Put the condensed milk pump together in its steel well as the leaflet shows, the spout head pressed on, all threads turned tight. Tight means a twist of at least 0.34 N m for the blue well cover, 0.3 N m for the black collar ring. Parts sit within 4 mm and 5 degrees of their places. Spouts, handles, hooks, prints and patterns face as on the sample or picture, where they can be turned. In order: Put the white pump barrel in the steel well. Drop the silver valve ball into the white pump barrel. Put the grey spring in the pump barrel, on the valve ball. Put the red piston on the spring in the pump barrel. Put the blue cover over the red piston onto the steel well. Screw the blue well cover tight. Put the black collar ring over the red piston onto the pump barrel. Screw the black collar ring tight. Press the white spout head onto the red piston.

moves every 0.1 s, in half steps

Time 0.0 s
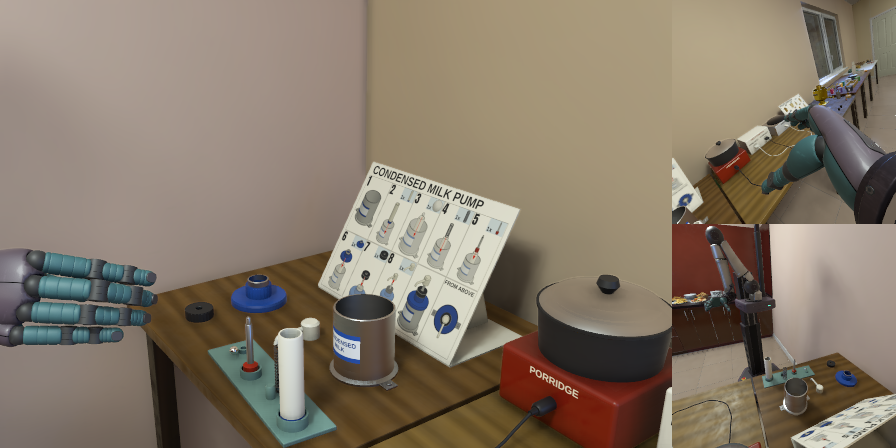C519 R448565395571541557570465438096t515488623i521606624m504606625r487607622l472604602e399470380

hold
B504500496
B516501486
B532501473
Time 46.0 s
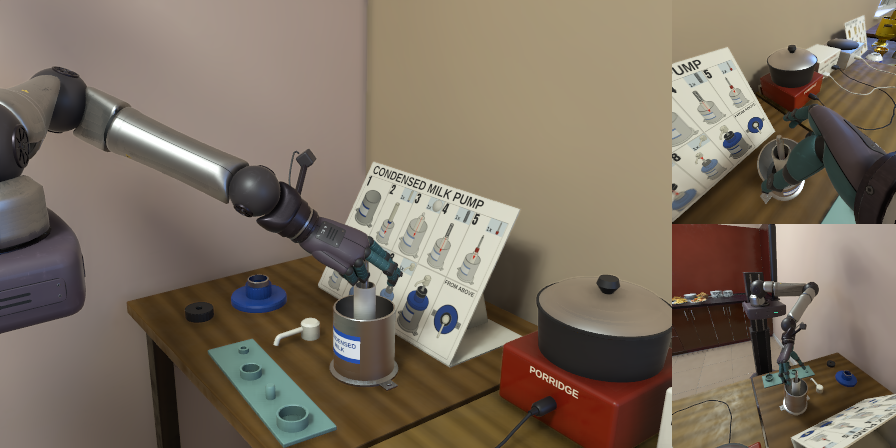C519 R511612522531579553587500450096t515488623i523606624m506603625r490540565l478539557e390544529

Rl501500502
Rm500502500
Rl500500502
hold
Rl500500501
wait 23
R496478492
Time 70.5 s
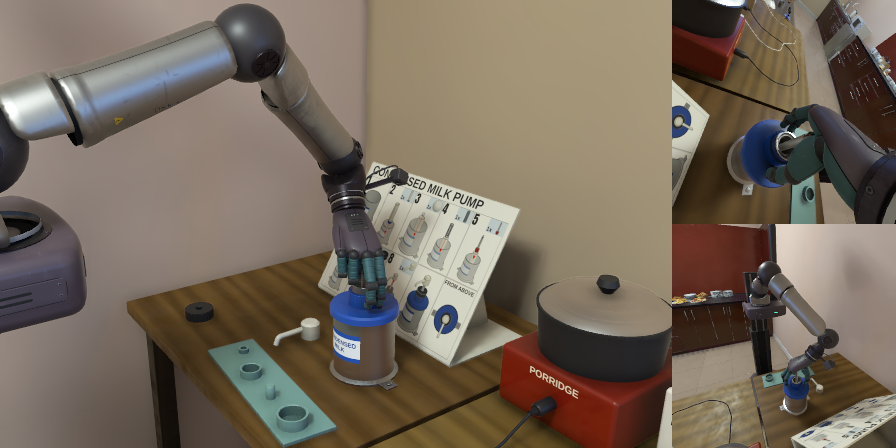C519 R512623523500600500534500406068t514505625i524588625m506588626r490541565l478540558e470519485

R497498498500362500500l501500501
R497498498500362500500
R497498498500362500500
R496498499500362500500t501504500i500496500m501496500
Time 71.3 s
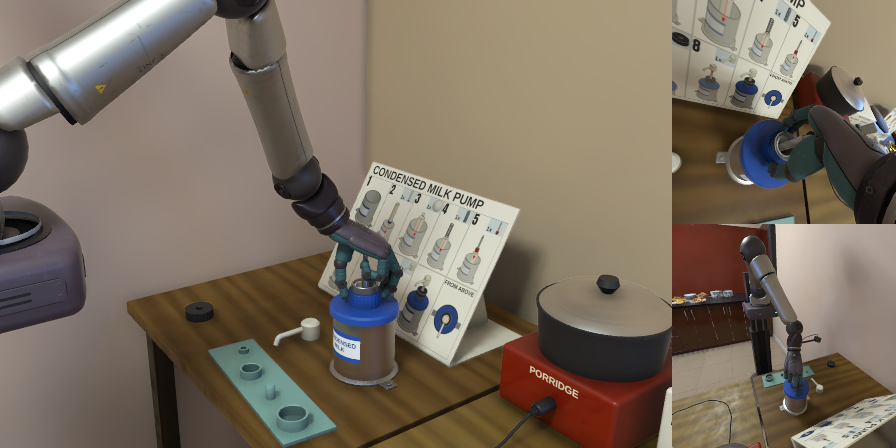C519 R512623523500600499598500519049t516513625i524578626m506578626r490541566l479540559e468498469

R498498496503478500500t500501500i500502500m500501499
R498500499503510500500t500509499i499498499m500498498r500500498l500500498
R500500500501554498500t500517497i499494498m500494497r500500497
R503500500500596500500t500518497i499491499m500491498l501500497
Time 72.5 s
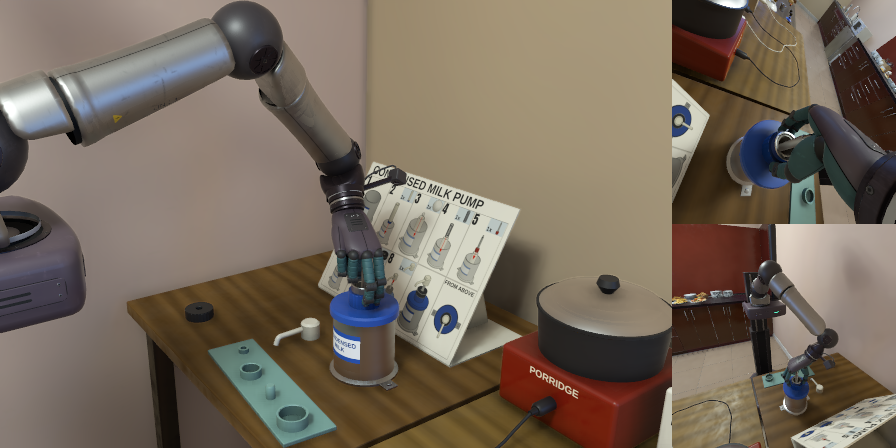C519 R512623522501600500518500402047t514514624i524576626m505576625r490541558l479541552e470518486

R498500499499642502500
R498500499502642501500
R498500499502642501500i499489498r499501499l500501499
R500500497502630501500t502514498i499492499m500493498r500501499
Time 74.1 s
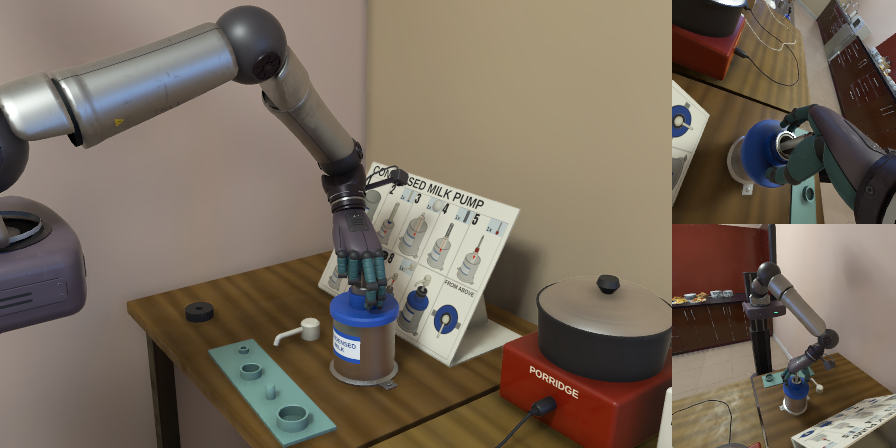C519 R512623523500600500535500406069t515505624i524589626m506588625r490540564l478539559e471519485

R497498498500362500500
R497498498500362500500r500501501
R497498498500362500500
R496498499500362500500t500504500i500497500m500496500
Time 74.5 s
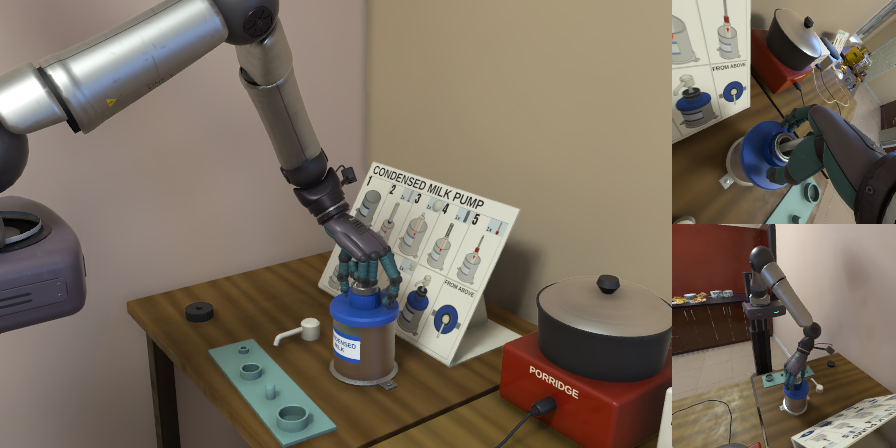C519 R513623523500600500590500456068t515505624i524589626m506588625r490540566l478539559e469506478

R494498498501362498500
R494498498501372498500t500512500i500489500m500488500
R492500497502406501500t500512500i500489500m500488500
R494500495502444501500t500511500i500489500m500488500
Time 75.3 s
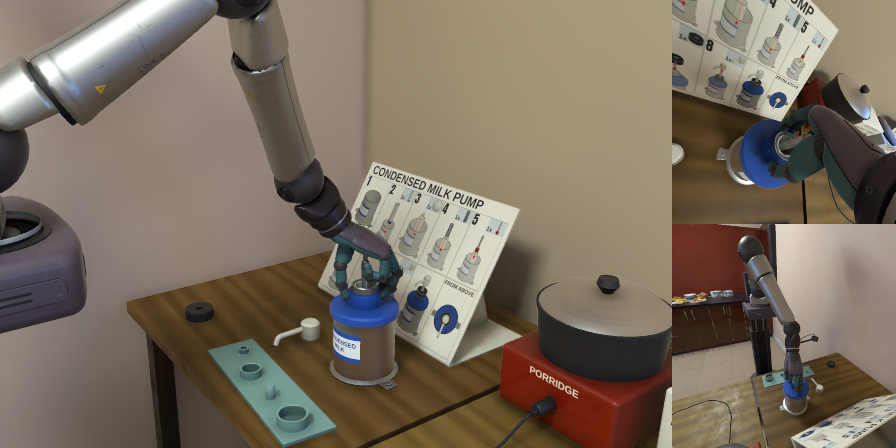C519 R512623523500600500597500524047t516514624i524577625m506577625r490540565l479539558e469498467

Rt501522496i499490498l501500497
Rt501522496i499489498m500487497r500500497
Rr500500497l500500498
Rt501523496i498488498l500500498
R500498497500530500500t502533492i498484497m499483495r500500497l500501498
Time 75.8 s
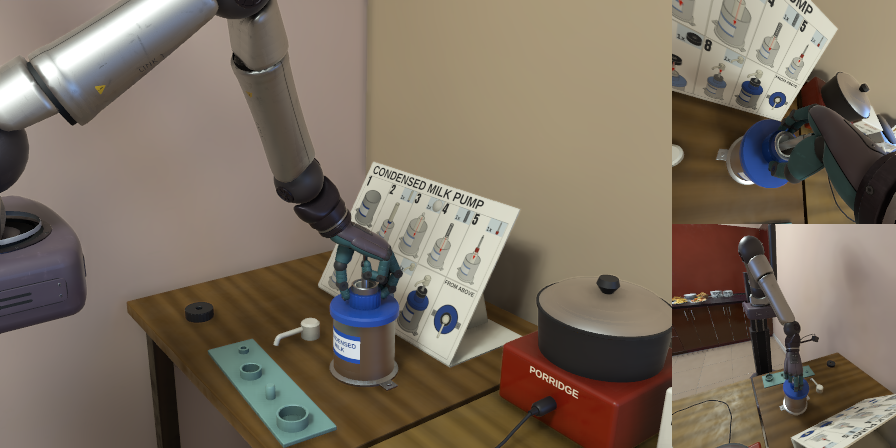C519 R512623523500600500597500523046t516515624i524576625m507577625r490540561l479540555e469498467

R500498497500570500500t503534491i498483497m499482495l501501498
R500500497500604500500t503535491i498482497m499481495r500501497l500501498
R500500497500624500500l500501498
R498500496500630500500t503536490i498484497m500483495
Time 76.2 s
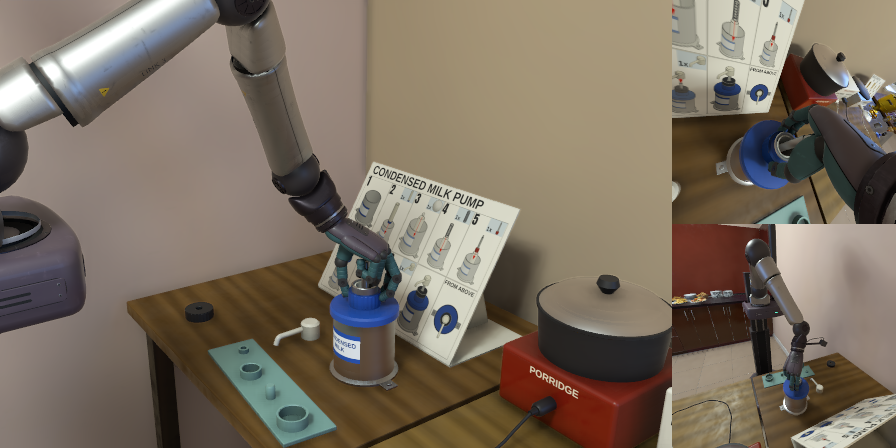C519 R512623523500600500598500478045t515514624i524574625m506575625r490541558l479541553e468501475

R497500498499634502500t503537490r499501498l500501498
R497500498499634502500
R497500498499634502500
R496500499499634502500r500502499
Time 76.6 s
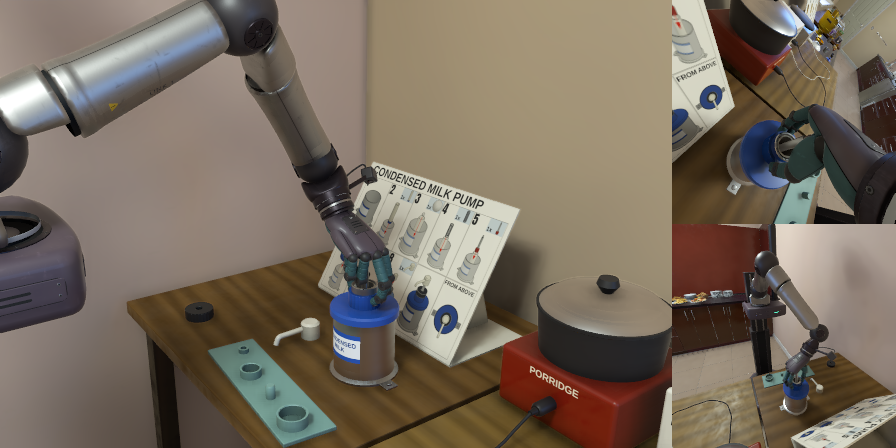C519 R512623522500600501558500419045t514514624i524574626m506576625r490542556l478542551e469512483

R496500499499632502500
R496500499499616502500
R496500499500590500500
R497500500500570500500
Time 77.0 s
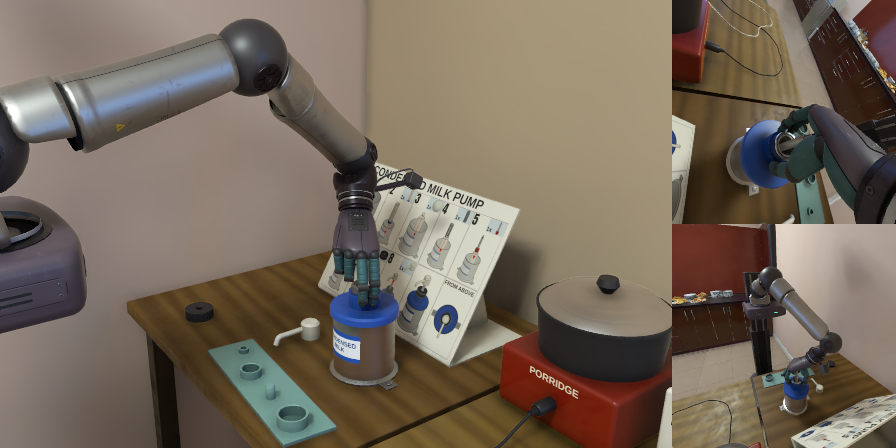C519 R512623522500600500502500400045t514515624i524575626m507576626r490543555l478542551e471525487

R497500500500558500500t506536490i498483496m499481494
R497500500500554500500
R497500500500552500500
R498500499500552500500
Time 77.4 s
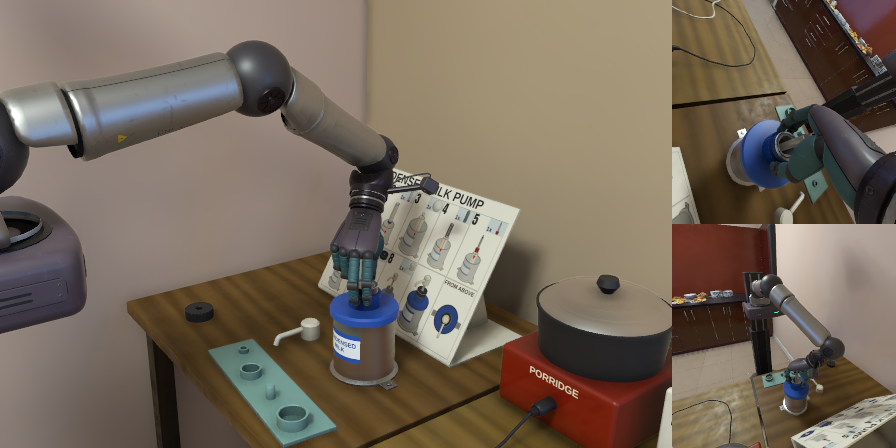C519 R512623522500600499467500406045t513515624i525575626m507577626r490543555l478542551e472531487

R498500499502552501500
R497500500502552501500t509536490
R497500500502552501500
R497500500500552500500
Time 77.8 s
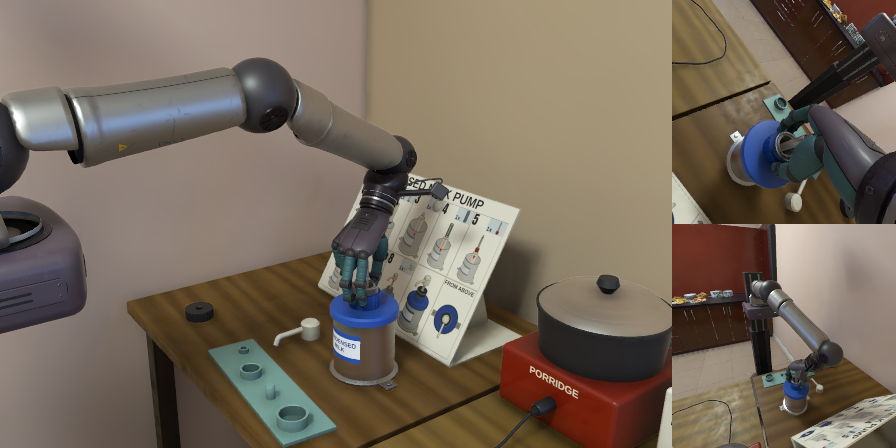C519 R512623522500600500446500416045t510516624i526574626m508577626r490543555l478542551e473536486

R497500500501554498500t514535490i495484496
R497500500501554498500t517535490i495483496
R497500500501554498500
R496500502500548500500t520536490m498479493e511528478
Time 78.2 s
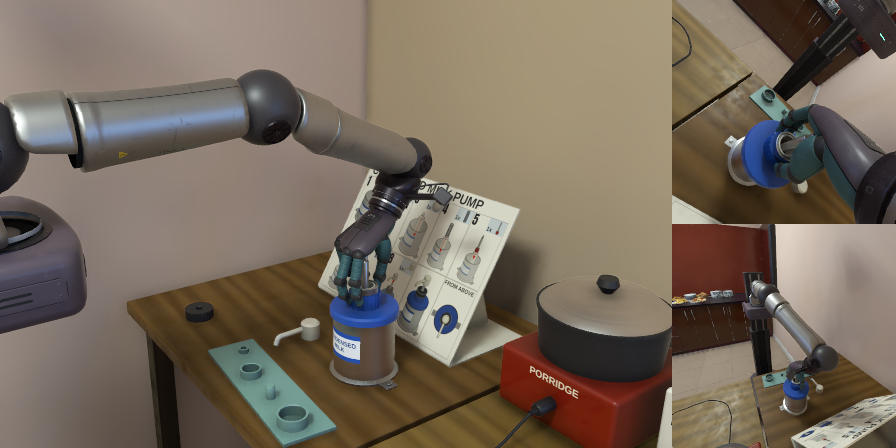C519 R512623522500600500423500436044t506516623i527574626m508577626r490543555l478542551e475540484

R499498502500538500500t522536489
R501500498500530500500t522536489i495481495
R502500497501526498500t522536489i494480495m499482494
R502500497501524498500
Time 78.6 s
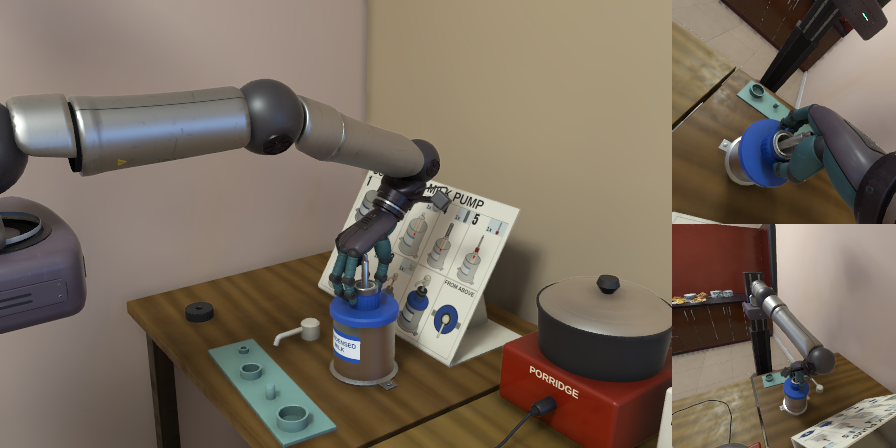C519 R511623523500600499414499449045t512516624i526576626m506576625r490543555l478542551e476542482

R501498498503522500500
R501498498503518500500
hold
Rt517536489
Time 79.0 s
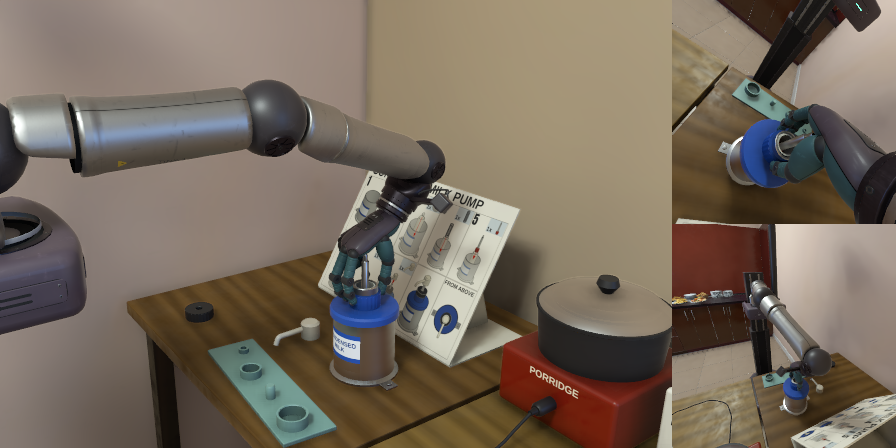C519 R512623522499600500410500456045t513516624i526576626m506577625r490543555l478542551e477542480

hold
R498498503500506500500t507533490m500480494
hold
Rt505533490i496481495
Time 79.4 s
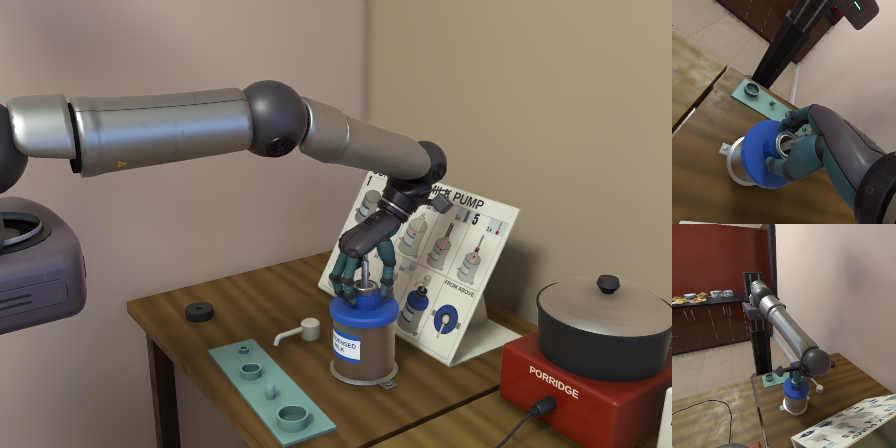C519 R512623522499600500410499457044t523517624i525575626m505577626r490543555l478542551e477542480

R498500503501504498500
Rt504533490
hold
Rt503533490
R498498499500500500500
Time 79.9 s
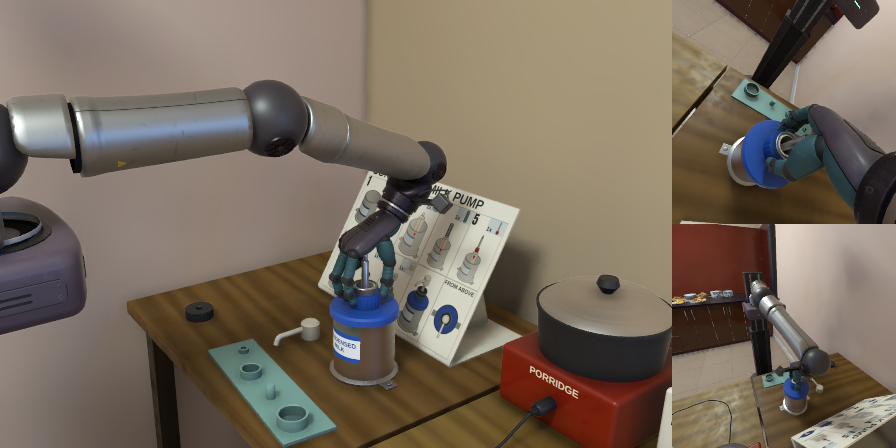C519 R512623522500600499410500457044t522517624i525575626m505577626r490543555l478542551e477542479

Rt502533490
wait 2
R497498498500500500500t501533491
hold
Rt500533491i497482496
hold
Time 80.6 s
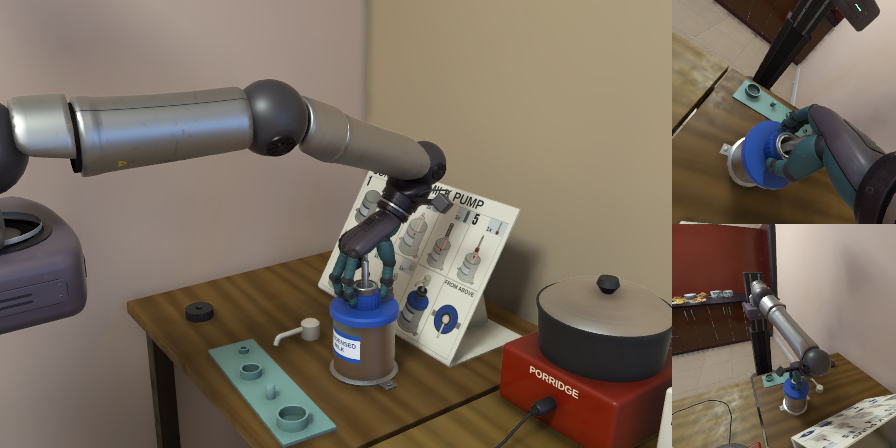C519 R512623522500600499410499456044t520517624i524574625m505576626r490543555l478542551e477542479

R497498498500500500500
Rt499534490m501481494
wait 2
Rt498532491i498484496m501482494
Rt499516498i499492499m501491498
Rt500499500i500501500m500500501
Rt500498500i500503500m500502500
Rt500496500i499504500m500504500
Rt498491500i499510500m500510499r500498502l500499502
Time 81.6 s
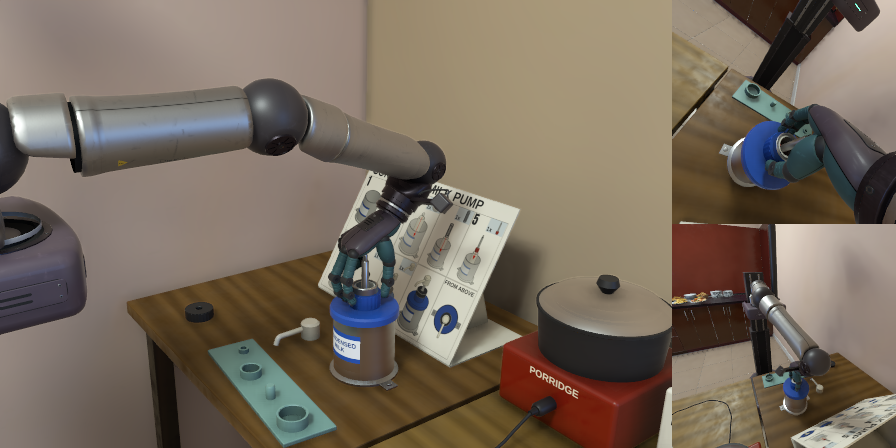C519 R512623522499600499410499456049t520513625i524577626m505579626r490543555l478542551e477542479

Rt496492499m501509499r500499504l500499503
Rt496496500i500506500m501504500r500498507l501498506
Rt497501500l500499504
Rt498502500r500499503
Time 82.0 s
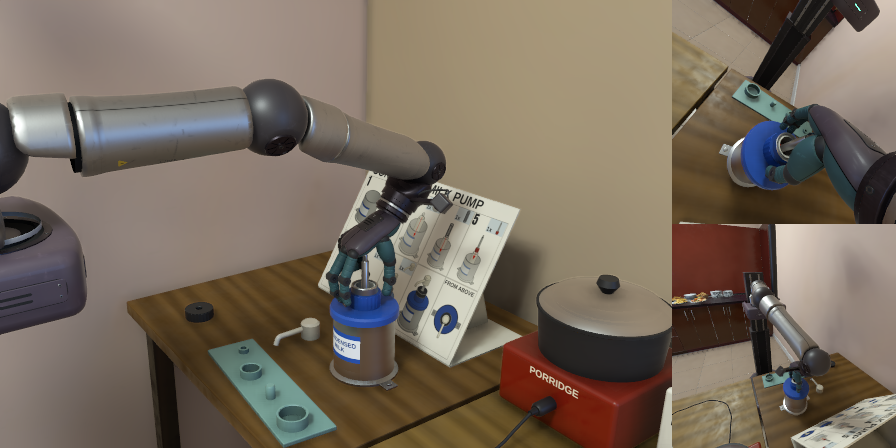C519 R512623522499600499410499456064t516507624i523585626m506586626r490541562l478540556e477542479

Rm500499500r500500502l500500502
Rt499501500r500500502
Rr500500502
Rr500500502l501500501
hold
R498498499501492498500t500493500i500507500m500507500l500500501
R499498502503456500500r500499501
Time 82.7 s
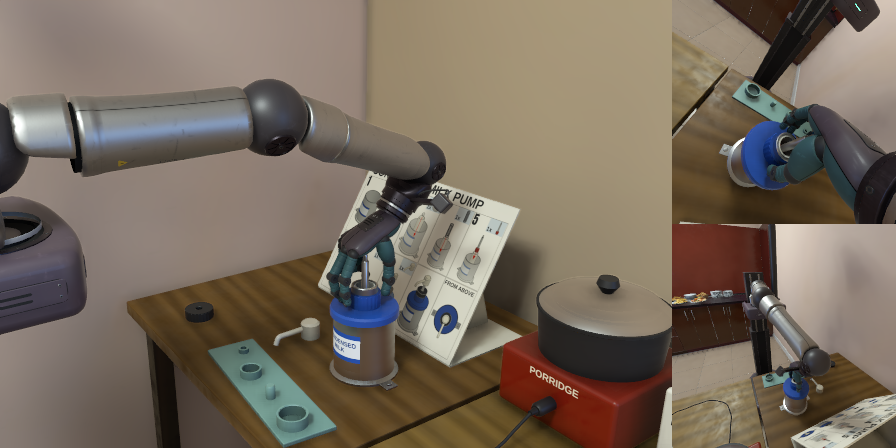C519 R512623522500600499410499455064t515508625i524587626m506586626r490541565l479540558e477542479

R499498504503412500500l500499501
R498496506503376500500
R498490503500370500500
R497470500500404500500
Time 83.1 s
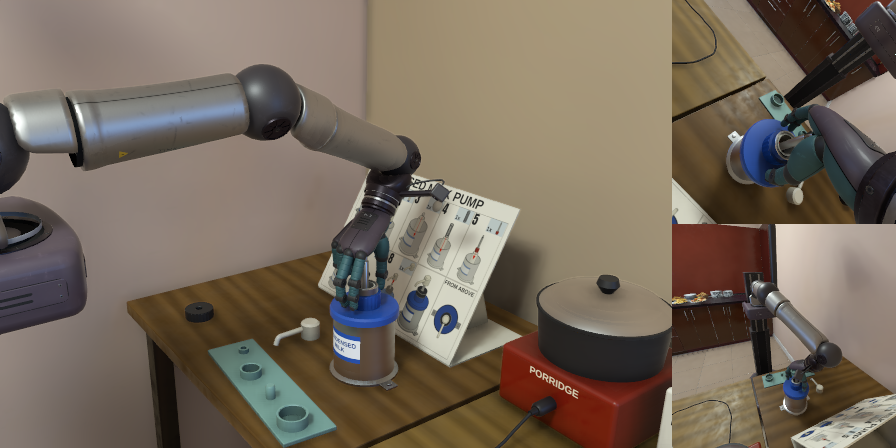C519 R512623523500600501447500415075t515502624i524592626m506592626r490540566l478539559e475536484

R497448498498444499500
R490420503500472500500
R480406510500478500500
R455406526500474500500
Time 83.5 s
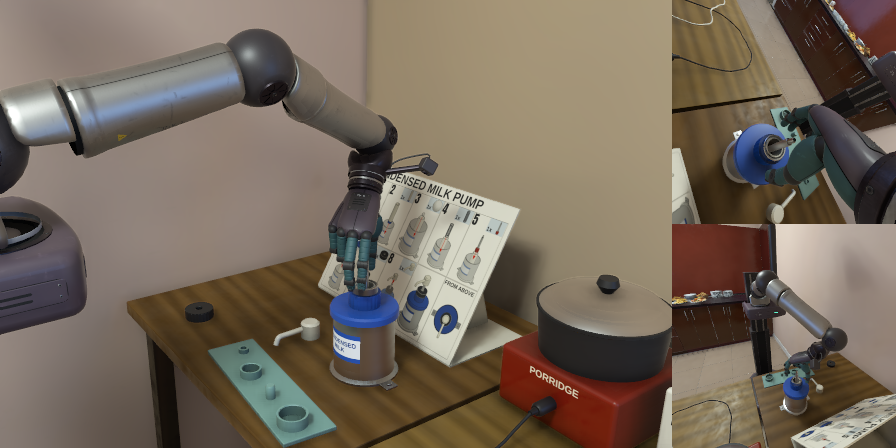C519 R511613523500600500471500404075t515502624i524592626m506592626r490540566l478539559e473525483

R431422541500464500500e468424516
R410448555500456500500
R399474564500452500500
R392496566500452500500
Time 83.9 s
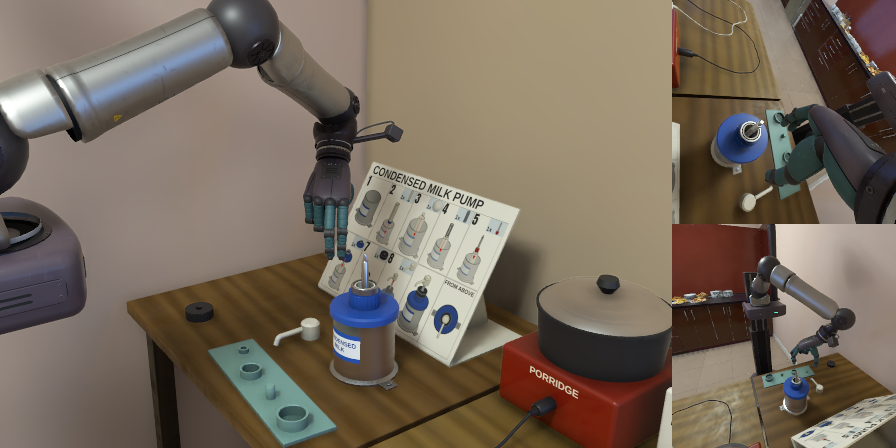C519 R499603531500600500493500400075t515502624i524592626m506592626r490540566l478539559e468513486

R391510567500452500500
R389522566500450500500
R392528566500450500500
R392536566500450500500
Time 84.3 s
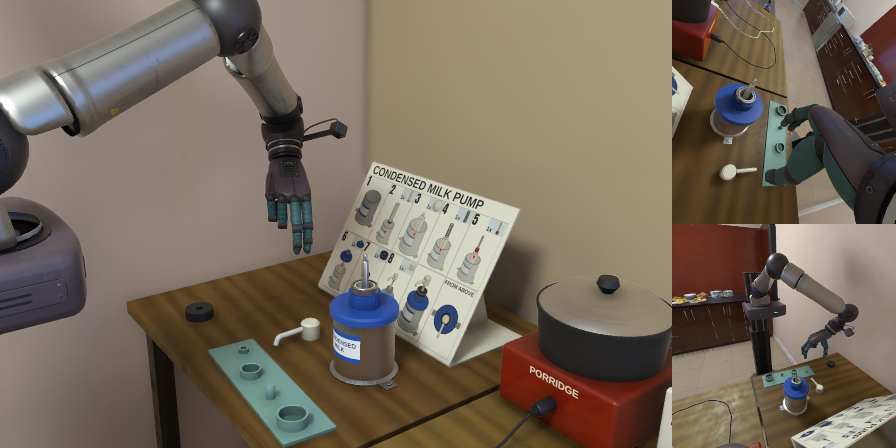C519 R483605541500600500516500401075t515502624i524592626m506592626r490540566l478539559e461511493

R393540564500450500500
R396546564502450501500
R397548562502450501500
R398552561502450501500
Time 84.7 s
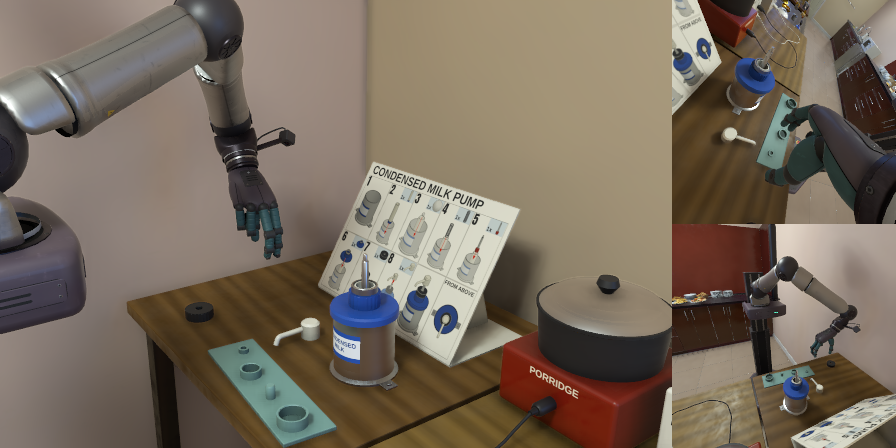C519 R465613553500600500546500411075t515502624i524592626m506592626r490540566l478539559e454514502

R398554561500450500500
R400558559500450500500
R402562559501450498500
R404566557502450501500
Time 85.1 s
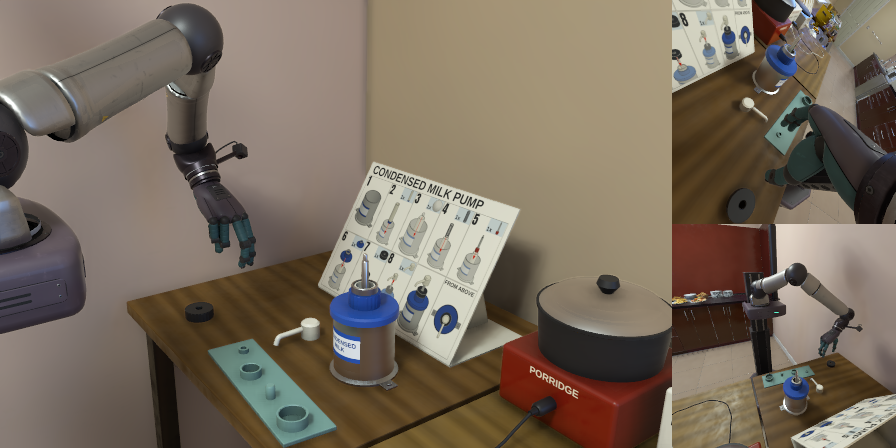C519 R449622563500600499568500427075t515502624i524592626m506592626r490540566l478539559e445520512

R408568555502452501500
R417568550502458501500
R429568544501466498500
R448558528501478498500
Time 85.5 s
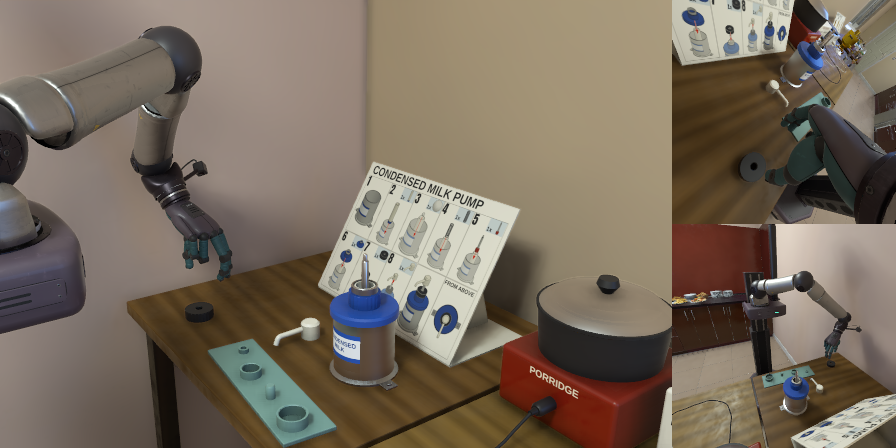C519 R435633572500600500584500446075t515502624i524592626m506592626r490540566l478539559e436529519

R467546517
R484526508502494501500
hold
hold
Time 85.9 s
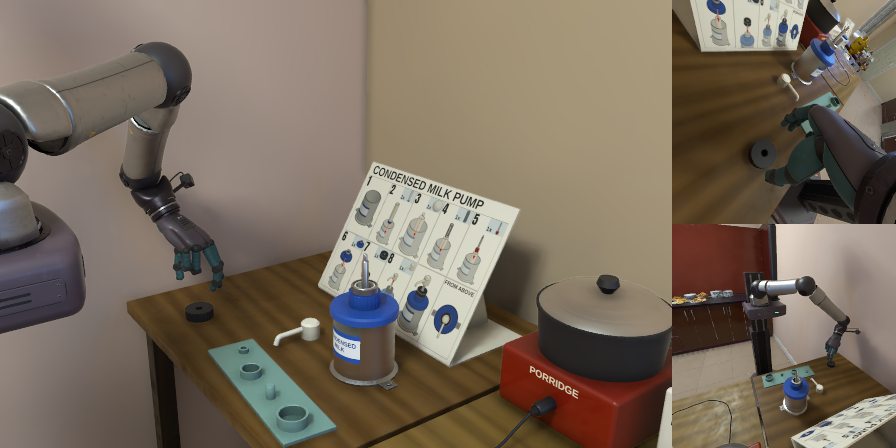C519 R431639575500600500587500451075t515502624i524592626m506592626r490540566l478539559e432533522

hold
R500502497
R498516496
R498532496
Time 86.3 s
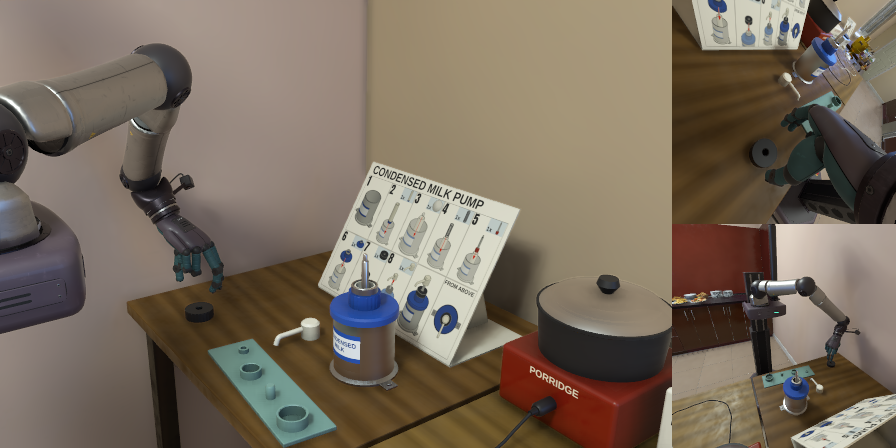C519 R431641575500600500587500451075t515502624i524592626m506592626r490540566l478539559e432534522

R497550498
R498560499
R498562499
R500556497
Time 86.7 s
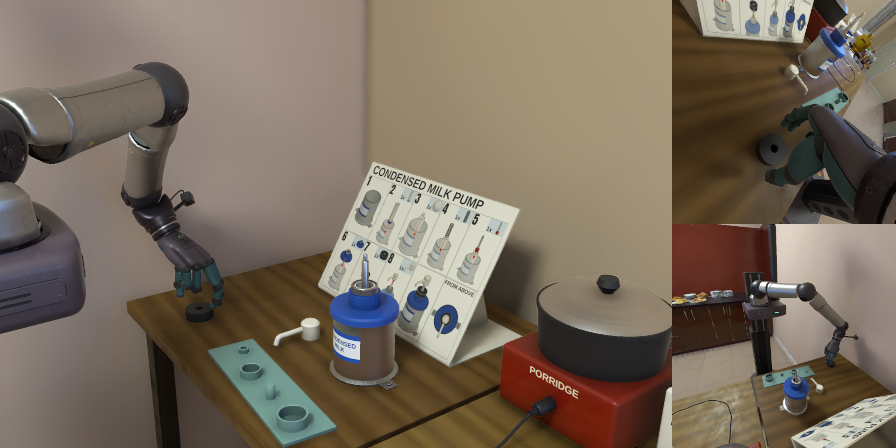C519 R431650575500600500587500451075t515502624i524592626m506592626r490540566l478539559e431541523

R500546497
R500536497
R500522497
hold
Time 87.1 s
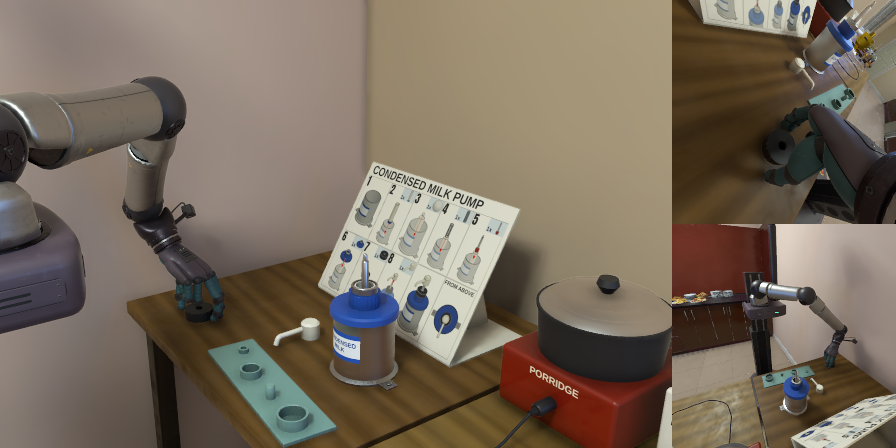C519 R431656575500600500587500451075t515502624i524592626m506592626r490540566l478539559e429546523

hold
Rt500506500i500496500m500494500
Rt500512500i500490500m500488500
Rt500512500i500490500m500488500
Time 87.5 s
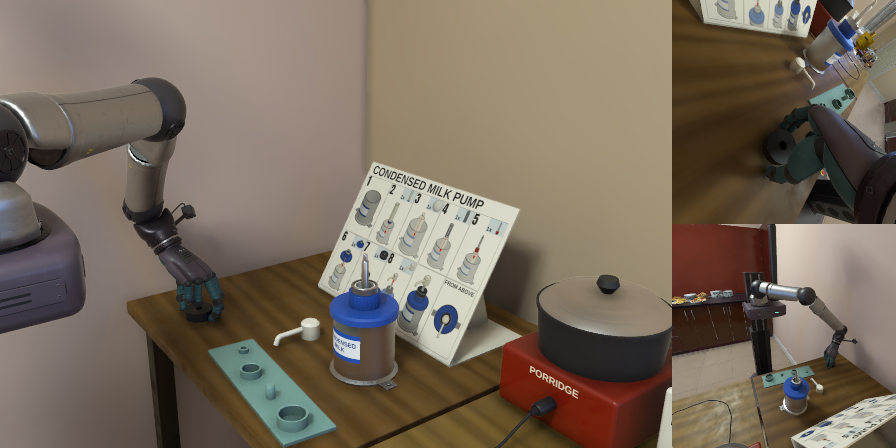C519 R431656575500600500587500451060t515509625i524585626m506584626r490540566l478539559e429547523

Rt500511500i500490500m500488500
Rt500510500i500489500m500494500
Rt500501500i500500499m500498499
Rt500510499i500498499m500495498r500501498l501501498
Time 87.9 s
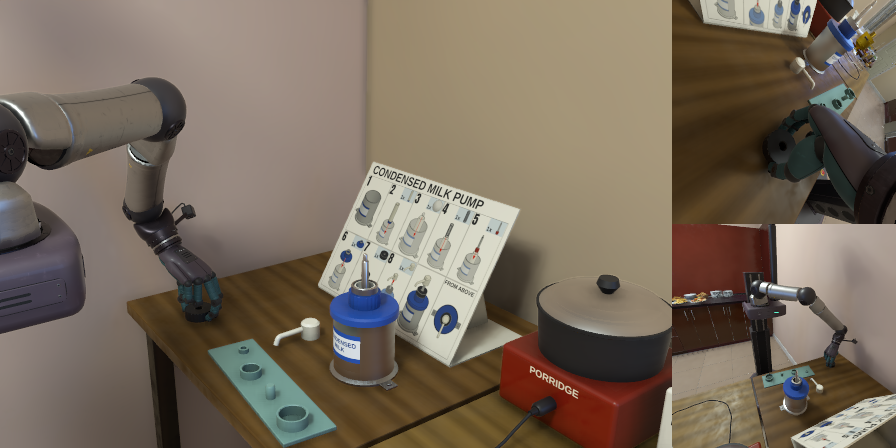C519 R431656575500600500587500451051t515513625i524579625m506579626r490540566l478539559e429547523

Rt501519497i499495499m500491497r500500497
Rt501521496i499492499m500490497l501500497
Rt501522496i499489499m500487497r500500497l500500498
Rm500486497r500500497l500500498
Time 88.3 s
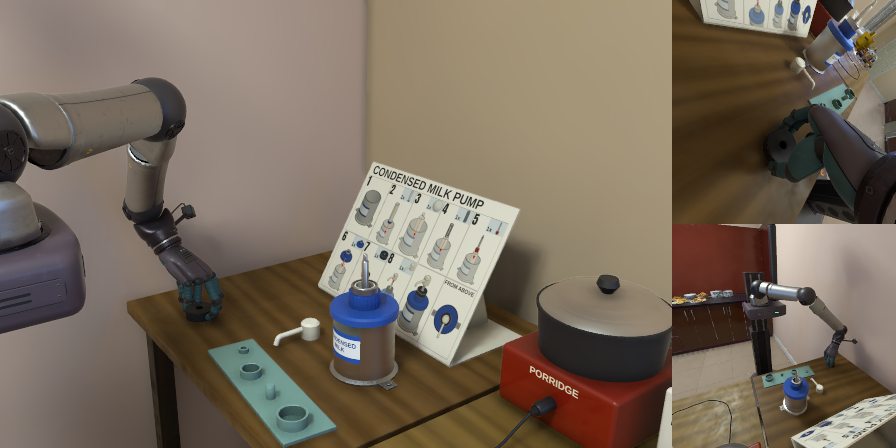C519 R431656575500600500587500451049t515515624i524579625m506579625r490540563l479539556e429547523

Rr500500497l500500498
Rr500500497l501501498
hold
Rt501522496r500501497l500501498
R500484497
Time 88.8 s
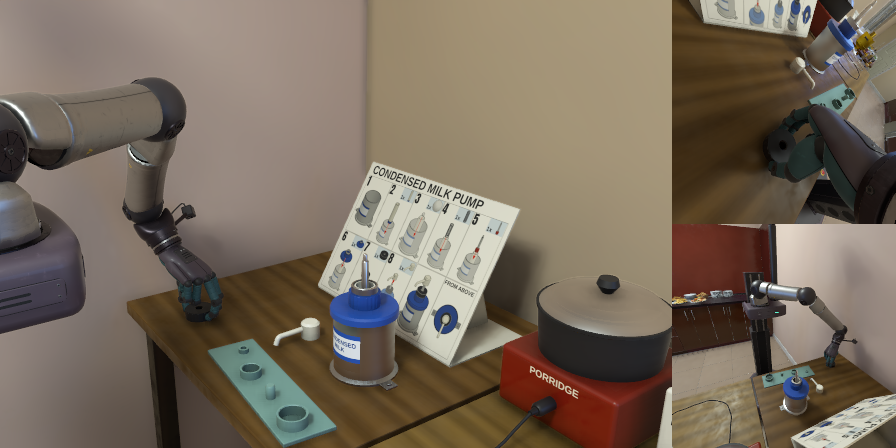C519 R431656575500600500587500451048t515515624i524579625m506579625r490540559l479541553e429547523

R501460496
R514430488500496500500r499501498l500501498
R534404475500490500500
R556390462500482500500e555384464
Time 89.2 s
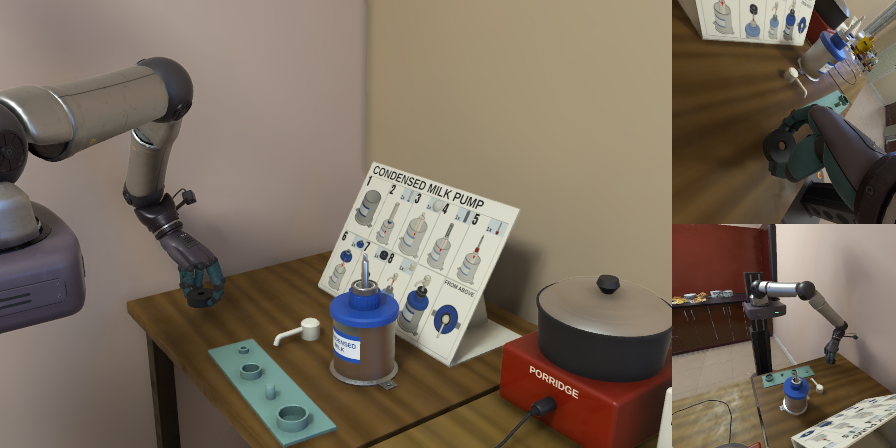C519 R433646573500600500588500453048t515515624i524579625m506579625r490541556l478542551e433539522

R573386450500476500500r500502499e563376450
R585392441500474500500
R593398435500472500500
R598404434500472500500
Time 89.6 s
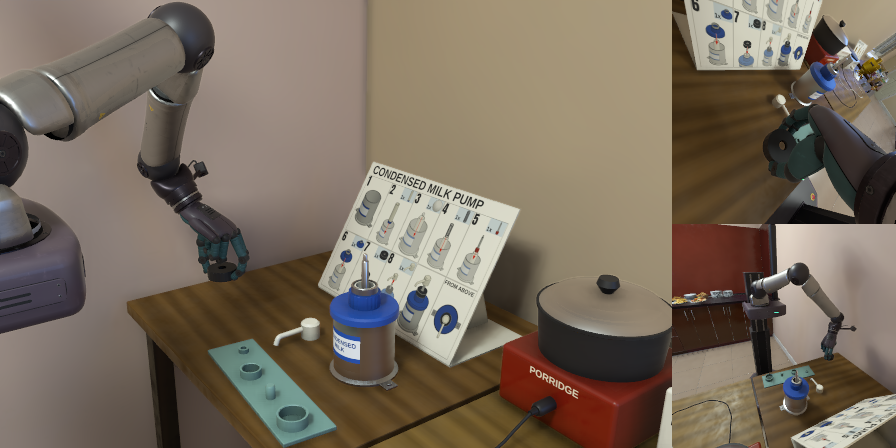C519 R447629564499600500594501467048t515515624i524579625m506579625r490543556l478542551e443519513

R602408432498472499500
R603412430498472499500
R605416429498472499500
R606418427500472500500
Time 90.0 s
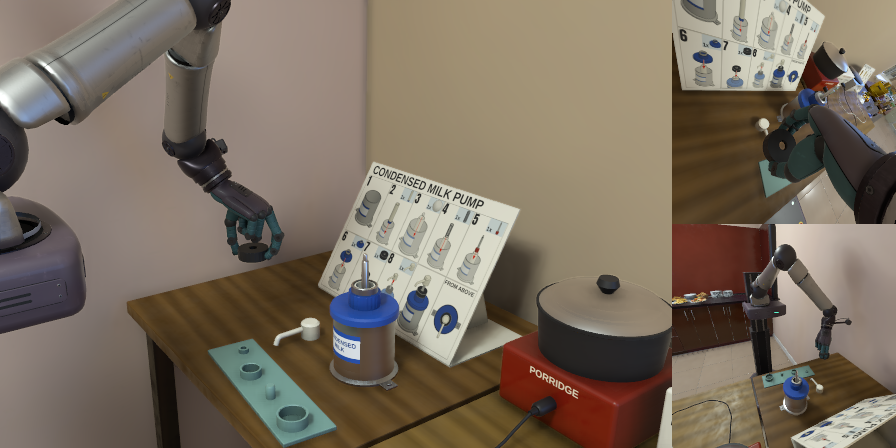C519 R464615554500600500598500482048t515515624i524579625m506579625r490543556l478542551e452503498

R607422426500472500500
R610426425500472500500
R613430425501472498500
R614434423501472498500
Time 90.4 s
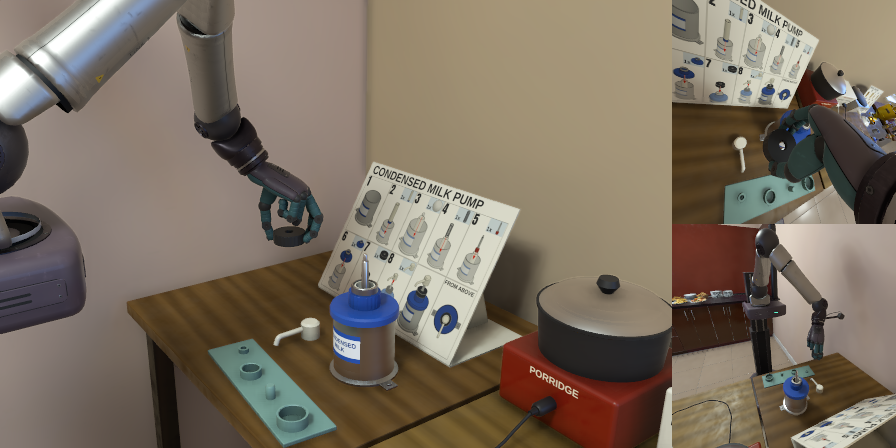C519 R481604542500600500600500497048t515515624i524579625m506579625r490543556l478542551e457490480

R615438422501472498500
R616446420500472500500
R619456420500474500500
R610474425500476500500
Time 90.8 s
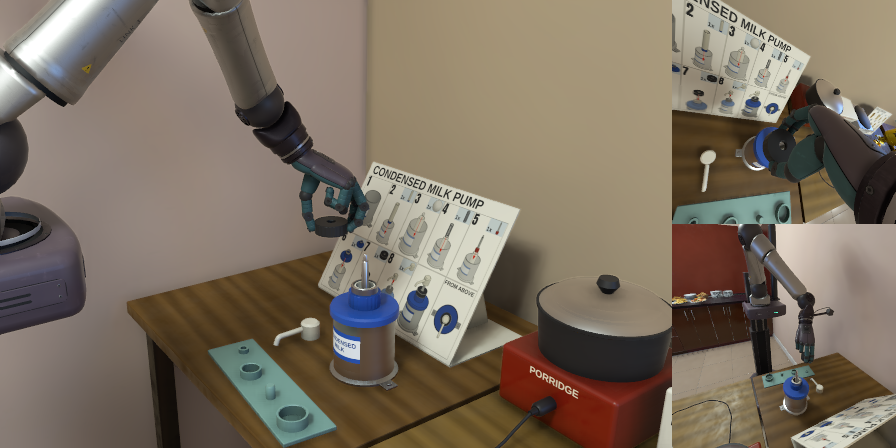C519 R500596530500600500599501512048t515515624i524579625m506579625r490543556l478542551e458483463

R597498436501482498500
R570518451501486498500
R543532470
R521532483
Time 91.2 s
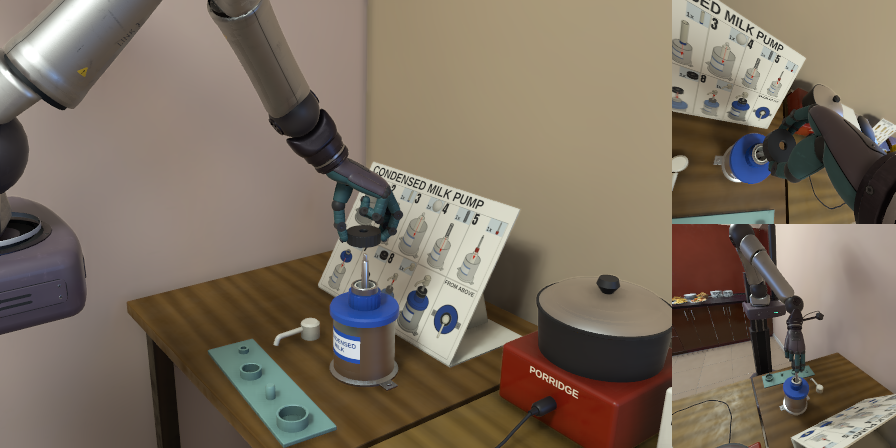C519 R511598523500600500598500520048t515515624i524579625m506579625r490543556l478542551e461484456

hold
hold
hold
hold
R498514496
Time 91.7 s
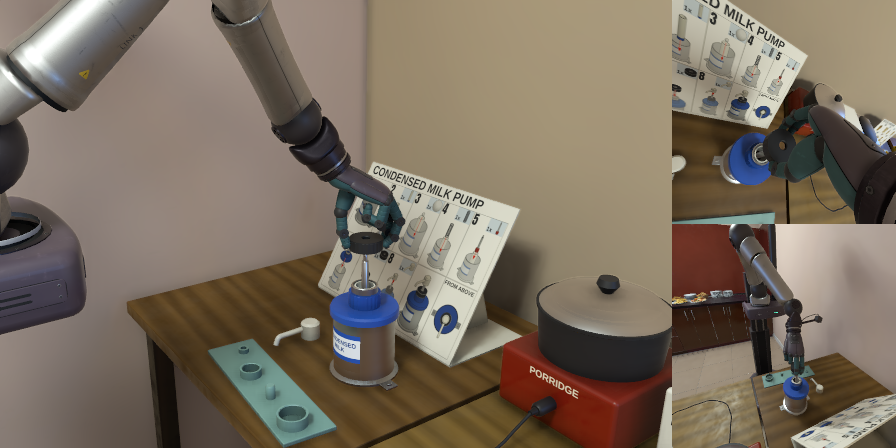C519 R512600523500600500598500520048t515515624i524579625m506579625r490543556l478542551e462485456

R499528494
R499536494
R498536496
R498530499
